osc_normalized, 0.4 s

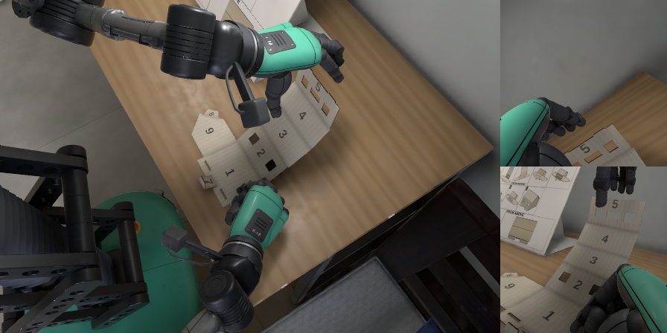R 404 -53 12, -4 64 -76, 82 46 34, 0, tips 21 44 80, 18 42 122, 6 43 74, -10 40 66, -22 39 60. L 521 9 164, 24 1 -97, -95 -21 -24, 89, tips 15 4 124, 21 -99 126, 4 -101 125, -12 -102 122, -28 -100 105. Base. Camera 362 -306 659, 9 41 -91, 96 -28 -3

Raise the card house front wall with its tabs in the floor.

[0.000, 0.000, 0.000, 0.000, 0.000, 0.000, 1.00, 0.000, 0.000, 0.000, 0.000, 0.007, 0.000, 0.000, 0.000, 0.000, 0.000, 0.000, 0.000, 0.000, 0.000, 0.000, 0.242, 0.007, 0.126, -0.214, 0.117, -0.035, -0.71, 0.001, 0.001, 0.000, -0.001, -0.006, -0.001, 0.000, -0.015, -0.001, 0.000, 0.023, 0.000, 0.003, 0.024, 0.012, 0.000, 0.000, 0.000]
